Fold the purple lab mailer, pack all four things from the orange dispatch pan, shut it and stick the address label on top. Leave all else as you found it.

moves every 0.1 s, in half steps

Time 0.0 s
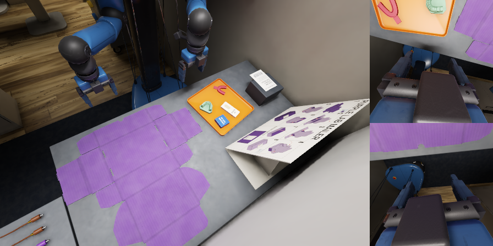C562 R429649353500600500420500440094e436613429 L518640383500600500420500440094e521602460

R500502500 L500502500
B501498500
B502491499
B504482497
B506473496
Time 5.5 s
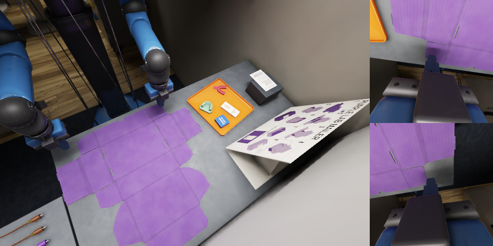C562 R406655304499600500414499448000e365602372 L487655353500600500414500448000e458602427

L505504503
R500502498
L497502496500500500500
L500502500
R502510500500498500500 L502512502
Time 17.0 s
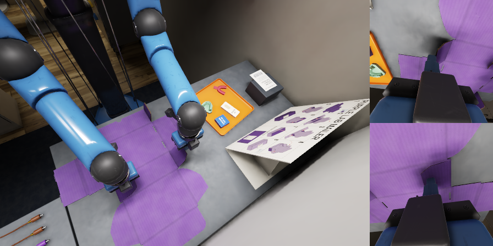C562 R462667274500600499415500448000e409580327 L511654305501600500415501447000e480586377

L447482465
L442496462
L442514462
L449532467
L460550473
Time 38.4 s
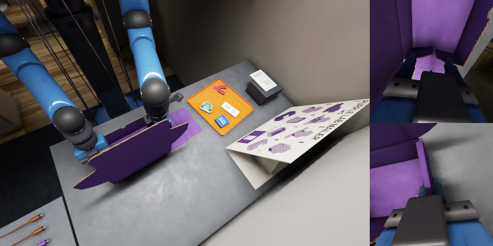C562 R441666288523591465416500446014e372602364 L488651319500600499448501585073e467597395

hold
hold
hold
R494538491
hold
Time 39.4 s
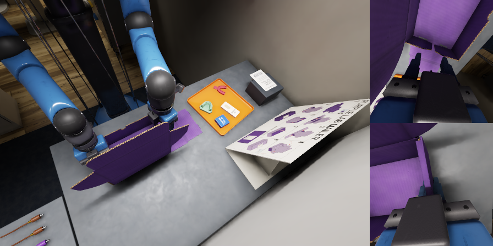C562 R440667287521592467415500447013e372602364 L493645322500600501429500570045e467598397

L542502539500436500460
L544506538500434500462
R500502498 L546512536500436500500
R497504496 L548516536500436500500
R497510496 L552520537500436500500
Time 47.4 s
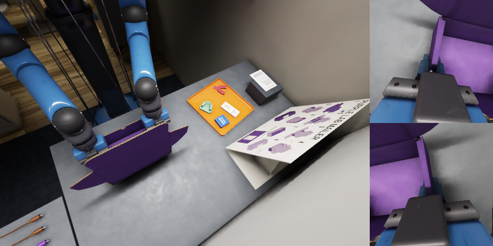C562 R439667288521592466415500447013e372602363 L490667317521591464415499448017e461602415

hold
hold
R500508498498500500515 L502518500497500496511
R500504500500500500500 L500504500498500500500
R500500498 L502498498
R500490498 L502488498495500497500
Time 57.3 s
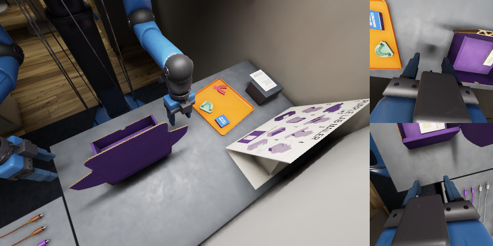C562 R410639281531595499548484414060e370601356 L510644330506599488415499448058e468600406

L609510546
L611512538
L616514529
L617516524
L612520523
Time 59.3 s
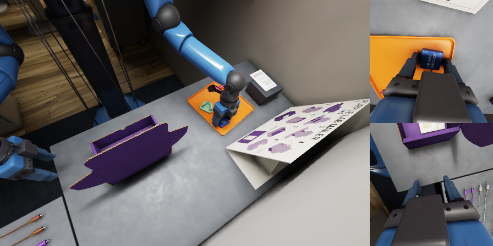C562 R410640281531595499548484414060e370601356 L555668341507599489415500448068e491592398

L500504502500500500473
hold
hold
hold
hold
hold
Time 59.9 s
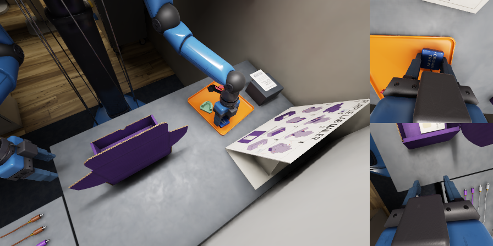C562 R410640281531595499548484414060e370601356 L555668341507599489415500448049e491592398

hold
hold
L498452498
L489402498500500500490
L462398491
L428418485
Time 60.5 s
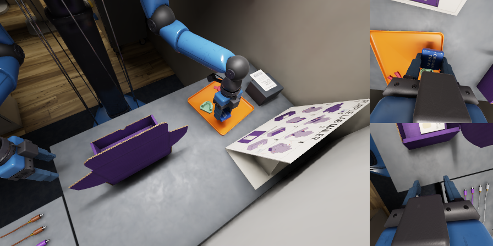C562 R410640281530595499548484414060e370601356 L549650340508599488415500448049e487594400

L402448480500500500500
L388478477
L381492476
L381496474
L381498472
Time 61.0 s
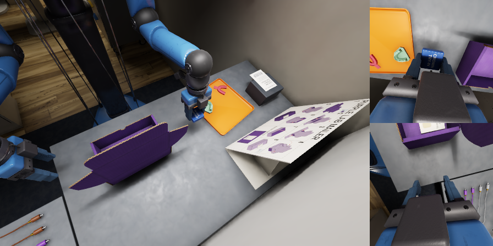C562 R410640281530595499548484414060e370601356 L518644334508599489415501447049e472600406

L380498470
L383500465
L385502461
L382502460
L382504460
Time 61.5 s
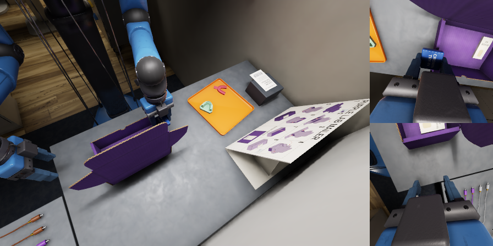C562 R410640281530595499548484414060e370601356 L486643324508599489415501447049e464601408

L387508461
L396518465
L432550476
L473580489
L493590497
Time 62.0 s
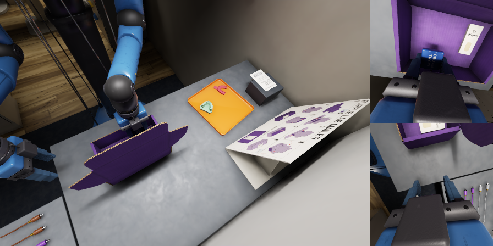C562 R410640281531595499548484414060e370601356 L468656318508599489415501447049e460600404

L498584500
L500564500
L500540500498500500510
L498520500500500500509
hold
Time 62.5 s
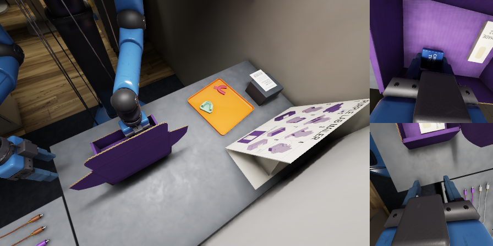C562 R410639281531595499548484414060e370601356 L468668318507599489415500447052e460600404

hold
hold
hold
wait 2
L497450507
L494396513500500500519
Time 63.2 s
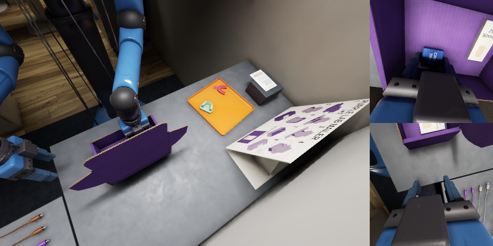C562 R410640281531595499548484414060e370601356 L467664318507599489415500447058e460600405

L506384521500506500500
L524400530500514500500
L561444541500528500500
L597484551500540500500
L613502558502544500500
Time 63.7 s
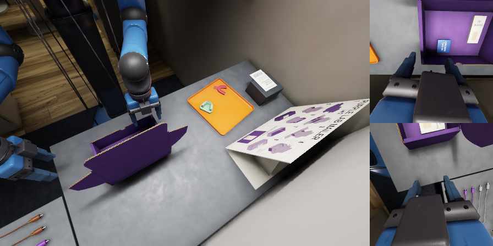C562 R410640281531595499548484414060e370601356 L480643328504599486406500466077e461602412

L615506557502546500500
L615506557500546500500
L613506556500546498500
L611512558500546498500
L613514558502546498500
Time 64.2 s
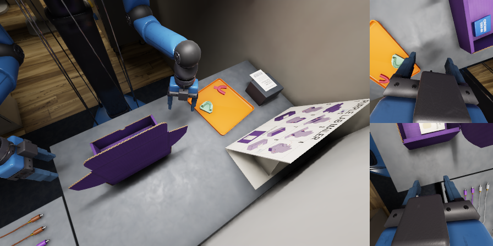C562 R410639281531595499548484414060e370601356 L511644344498599486400499509077e466602415

L615518557502546498500
L611524556500544498500
L593540547500538498500
L570554535502528498500
L539538521502516498500
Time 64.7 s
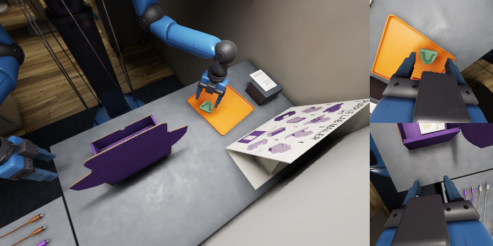C562 R410639281531595499548484414060e370601356 L537653357493599487411499545077e477600411

L514512508
hold
hold
hold
L500504500
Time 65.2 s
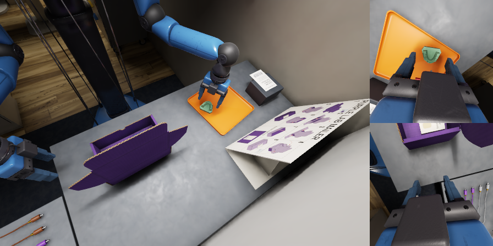C562 R410640281531595499548484414060e370601356 L539654358494599488412500548077e478599411

L500524498500498500503
L495562497500494500500
L493572497500492500500
L495554497
L498530498
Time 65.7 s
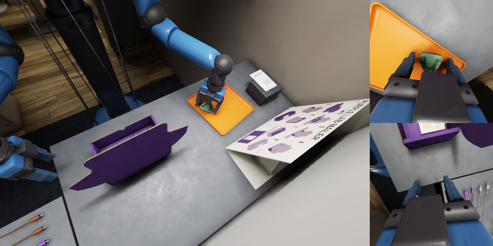C562 R410640281531595499548484414060e370601356 L538667357494599488410500544080e478599411

hold
hold
L500504500500500500473
hold
hold
hold
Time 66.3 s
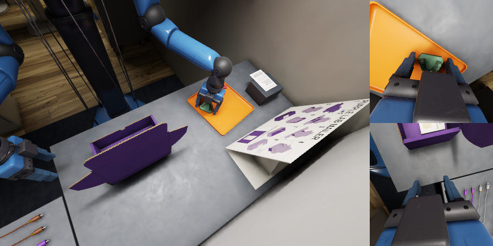C562 R410640281531595499548484414060e370601356 L538668357494599488410500544071e478599411

hold
hold
hold
hold
L496452499
L488402492500502502500
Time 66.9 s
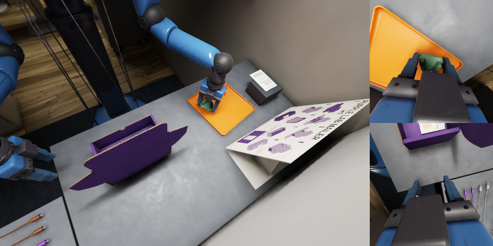C562 R410640281530595499548484414060e370601356 L537660357494599488410500544063e477600411

L465396476500508502500
L439416457500514500500
L415448441500518500500
L401476431500520502500
L397490428500522502500
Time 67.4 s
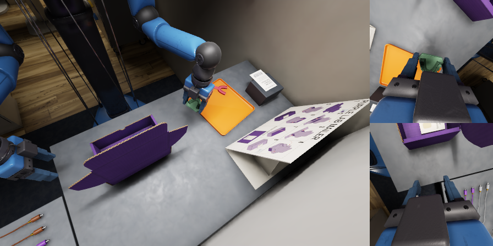C562 R410640281531595499548484414060e370601356 L517644342493599489418500557063e472600410

L397494428498522502500
L399496428498522502500
L399498428498522500500
L397500428498522500500
L395502429500522502500
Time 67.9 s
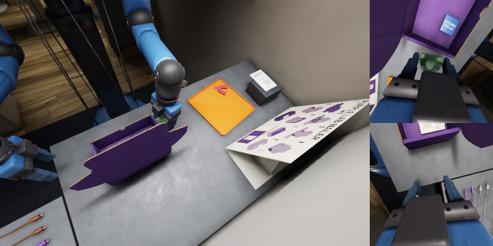C562 R410639281530595499548484414060e370601356 L489644323490599491431500573063e467599403

L396500426500522502500
L396500426498520500500
L397504428498520500500
L404514433498520502500
L434546454498512502500
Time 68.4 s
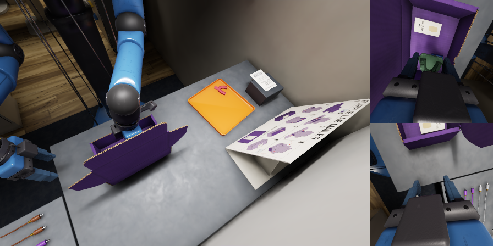C562 R410640281530595499548484414060e370601356 L462646304488599493446500584063e462595389

L464578474498506500500
L479590488
L488584492
L495564497
L498542498500500500510
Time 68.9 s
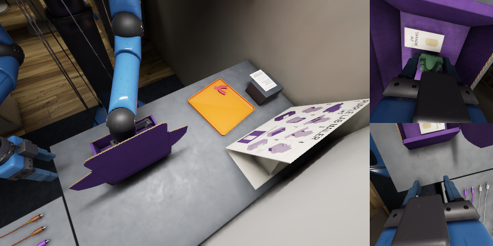C562 R410640281530595499548484414060e370601356 L458667301488599493447500585063e461593384

L498520498500500500509
hold
hold
hold
hold
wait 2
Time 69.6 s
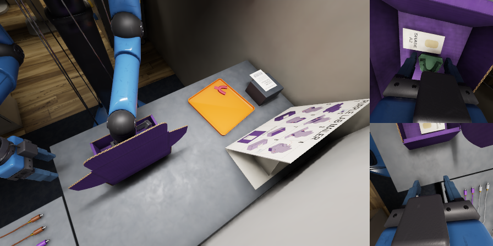C562 R410640281531595499548484414060e370601356 L458668301488599493447500585072e461592383

L507450505
L516396509500498500500
L526384517500490500500
L536402530502480500500
L555442544502460500500
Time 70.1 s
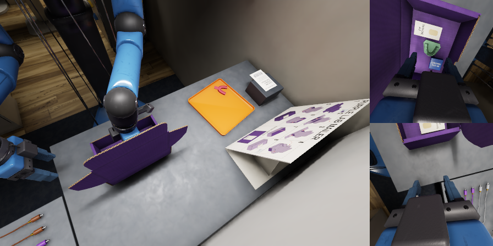C562 R410640281531595499548484414060e370601356 L463645305489599491441500581072e462595389

L572482557500442500500
L582502566500434502500
L582506568502432502500
L580506566502432500500
L580504564502432498500
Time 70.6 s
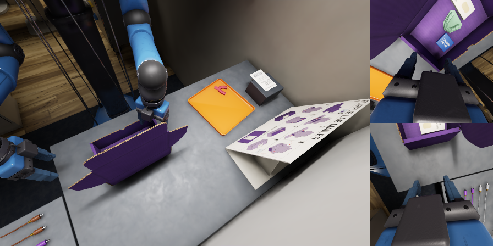C562 R410639281531595499548484414060e370601356 L485643322495599487405499532072e465600405

L582504564500432498500
L582504566500432500500
L580504566502434500500
L580506566502434500500
L580508568502432500500
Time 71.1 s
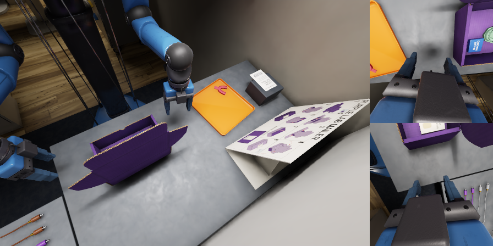C562 R410640281531595499548484414060e370601356 L507644340504599487405499468072e464602415

L580508568500432498500
L580508568500434498500
L580510568502434500500
L580510566502432500500
L580510566502432500500
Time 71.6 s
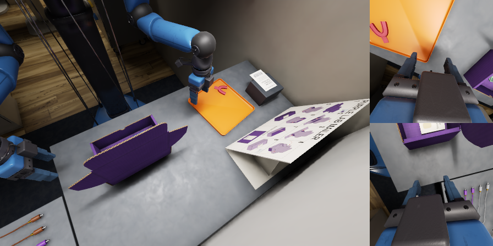C562 R410639281531595499548484414060e370601356 L529645359511599492445499417072e466602418

L580510566502434498500
L580512568502434498500
L580510568502434500500
L578514566500434500500
L566532557500442498500
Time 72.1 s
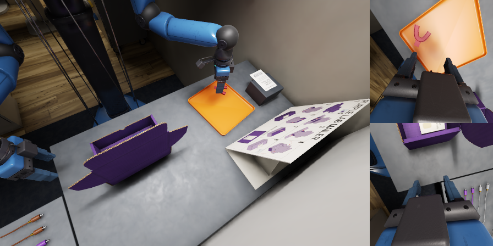C562 R410639281531595499548484414060e370601356 L549648376513599500500500400072e474601416

L551548545502456498500
L529534525502476500500
L509512506
hold
hold
